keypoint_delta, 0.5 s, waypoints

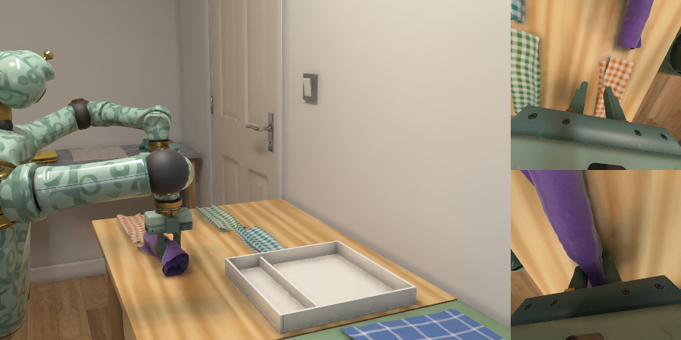R -221 504 1290, -1 100 0, 92 1 39, 26. L -276 398 1528, 3 99 -10, -92 -1 -40, 30. Base. Camera 521, 0 21 98, 100 1 0

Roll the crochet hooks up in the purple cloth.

R500491500 L500500500 B500500500
